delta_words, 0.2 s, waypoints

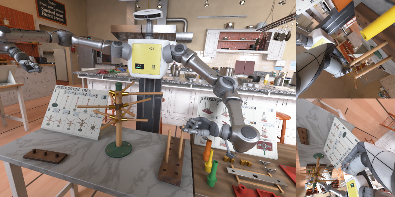R -632 91 821, 95 14 -28, 3 86 51, 0, tips 17 40 134, 20 53 135, 7 47 74, -11 45 66. L 175 283 549, -99 0 -16, 16 0 -99, 0, tips 17 -40 134, 18 -62 136, 7 -48 68, -11 -46 60. Base. Camera 471, 2 27 96, 100 -6 0

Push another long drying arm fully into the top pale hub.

R right 0t501503499i500502500m500500500r500500500 L up 20 tipaway 0 open 1t502484494i502516494m500500500r500500501
